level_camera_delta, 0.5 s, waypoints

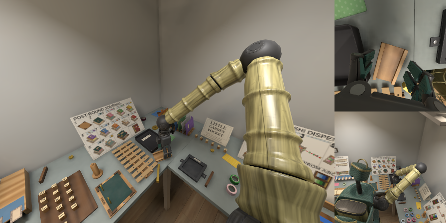R -20 595 512, -1 100 1, 43 1 -90, 84. Base. Head -29 30. Camera 634, 0 50 87, 100 0 0

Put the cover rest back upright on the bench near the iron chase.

R501519500500500500500 B500500500
